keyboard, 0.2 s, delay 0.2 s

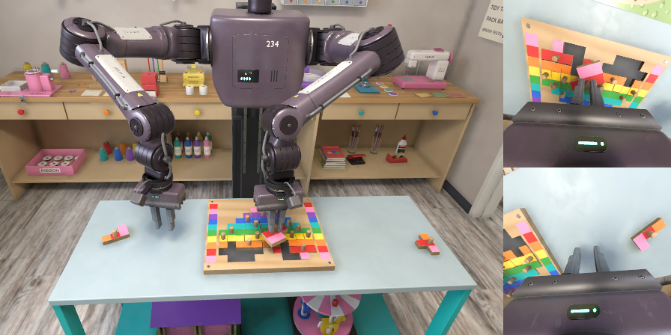R -206 585 647, 0 100 0, -99 0 16, 25. L 77 574 636, 0 100 1, -98 0 -20, 10. Base. Camera 651, 2 53 85, 100 -3 0

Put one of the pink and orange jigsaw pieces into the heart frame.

R> a49 f3 w4 q7 L> a24 f3 s10 e10 x10
